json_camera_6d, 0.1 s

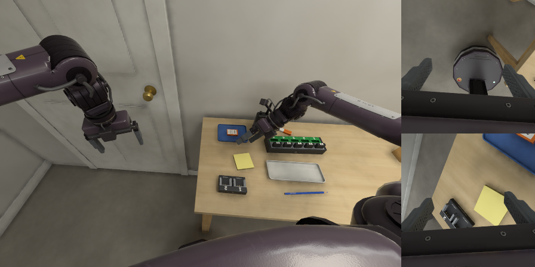R 189 29 686, -63 56 54, 64 -2 77, 110. L -255 36 533, 0 63 78, 96 -21 17, 110. Base. Camera 671, 0 -63 -78
{"right": {"position": [0.189, 0.029, 0.686], "rotation": [-0.438, -0.830, 0.346, 0.640, -0.017, 0.768], "gripper": 0.110}, "left": {"position": [-0.255, 0.036, 0.533], "rotation": [-0.268, -0.750, 0.605, 0.963, -0.208, 0.169], "gripper": 0.110}, "base": [0.000, 0.000, 0.000]}

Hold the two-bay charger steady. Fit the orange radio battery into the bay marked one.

{"right": {"position": [0.150, 0.037, 0.701], "rotation": [-0.587, -0.769, 0.253, 0.556, -0.155, 0.817], "gripper": 0.110}, "left": {"position": [-0.255, 0.036, 0.533], "rotation": [-0.268, -0.751, 0.604, 0.963, -0.209, 0.168], "gripper": 0.110}, "base": [0.000, 0.000, 0.000]}
